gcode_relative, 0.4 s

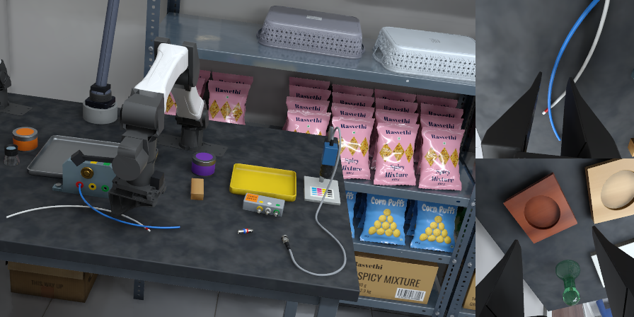R 399 -293 118, -1 2 -100, 2 100 2, 75. L 509 266 40, -5 -5 -100, -100 1 5, 27. Camera 1600 702 774, -88 -15 -45, -22 97 11

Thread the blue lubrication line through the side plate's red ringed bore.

T2 G91 G1 X-1.2 Y6.6 Z-12.5 A0.3 B-0.3 C-1.5 S25.1
